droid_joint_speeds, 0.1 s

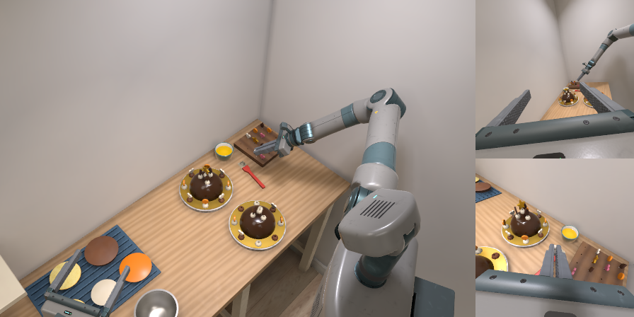R joints 4 95 -51 95 53 8 -145, 516 -676 1042, 75 10 -66, 13 -99 0, 5. L joints 44 28 -13 86 -68 78 -59, 684 133 1337, 11 -99 -7, -99 -10 -8, 128. Torso joints 929. Base. Camera 207 482 2342, 21 -63 -75, -93 -37 5

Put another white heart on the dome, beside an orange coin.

[-0.05, 0.13, -0.26, 0.28, -0.28, 0.43, -0.26, 0.95, 0.00, 0.00, 0.00, 0.00, 0.00, 0.00, 0.00, 0.00, 0.000, 0.000, 0.000, 0.00]
